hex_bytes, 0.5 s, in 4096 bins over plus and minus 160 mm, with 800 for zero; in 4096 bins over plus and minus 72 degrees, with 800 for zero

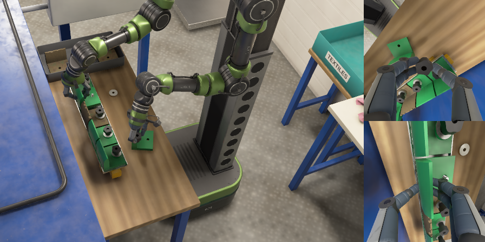R -264 1473 1243, 14 99 8, 90 -16 42, 16, tips 0 -17 145, 12 16 146, -12 16 147. L -14 1421 1020, 0 100 0, -39 0 -92, 25, tips 0 22 145, 12 -19 146, -12 -20 146. Base. Camera 2438, 9 79 61, 99 -11 0

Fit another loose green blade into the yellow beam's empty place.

7F87EA89C800800800FD2800800800800800800800800800800800800800800800EBE800800800800800800800800800800800800
